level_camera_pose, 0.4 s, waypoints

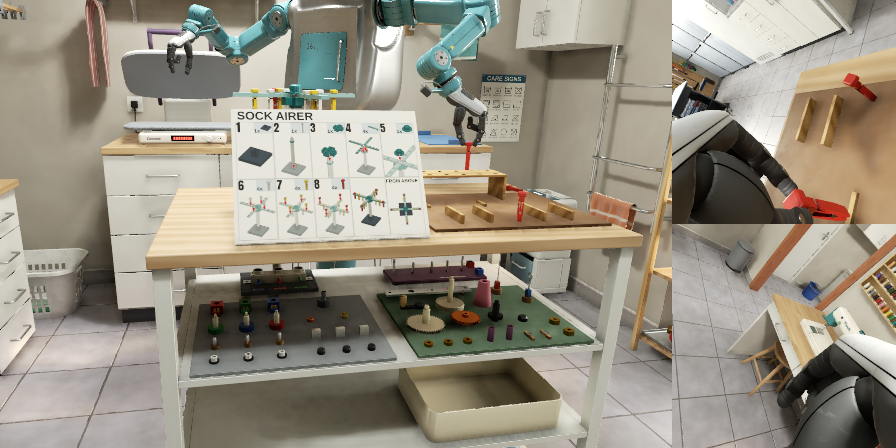R -547 -27 1862, -3 100 -4, -59 -5 -81, 27, tips 15 18 124, 15 76 125, 6 44 75. L 355 144 1350, 8 98 20, -93 0 36, 5, tips 16 -32 124, 16 -60 125, 7 -45 62. Base. Camera 1208, 1 27 96, 100 -2 0
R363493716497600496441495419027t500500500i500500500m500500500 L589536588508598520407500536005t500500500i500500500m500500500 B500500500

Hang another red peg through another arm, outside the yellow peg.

L557518585511598519415500552000t501489497i501509497
